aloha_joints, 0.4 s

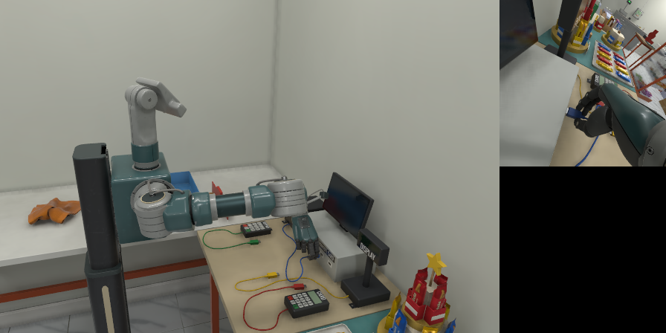R joints 98 14 -117 82 -96 101 -13, 570 -87 60, 14 -2 -99, -14 -99 0, 11, tips 16 33 124, 24 61 126, 6 58 125, -10 43 56, -22 41 51. Torso joints 637. Base. Camera 14 -1052 825, 30 88 -38, 95 -31 2
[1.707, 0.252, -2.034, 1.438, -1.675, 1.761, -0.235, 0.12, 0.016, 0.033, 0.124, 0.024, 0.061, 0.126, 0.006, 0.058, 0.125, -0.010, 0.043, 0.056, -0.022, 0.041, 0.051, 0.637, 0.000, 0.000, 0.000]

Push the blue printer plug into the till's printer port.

[1.702, 0.242, -2.034, 1.403, -1.679, 1.755, -0.257, 0.00, 0.018, 0.041, 0.122, 0.023, 0.053, 0.124, 0.006, 0.056, 0.124, -0.010, 0.043, 0.056, -0.022, 0.041, 0.051, 0.637, 0.000, 0.000, 0.000]
